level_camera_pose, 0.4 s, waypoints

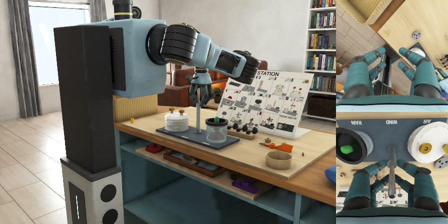R 141 273 1296, 0 100 0, -68 0 73, 16, tips 18 -16 131, 19 16 131, -19 6 128, -19 -7 128. L -154 102 1501, 0 100 0, 100 0 0, 27, tips 19 22 131, 19 -21 131, -19 -22 131, -19 22 131. Base. Camera 1292, 0 23 97, 100 2 0
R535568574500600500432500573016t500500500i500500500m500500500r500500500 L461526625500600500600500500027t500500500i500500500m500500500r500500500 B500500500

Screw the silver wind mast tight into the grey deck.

R533568575500600500406500535026t500495500i500505500m500507501r500493501 L461526625500600500600500500028
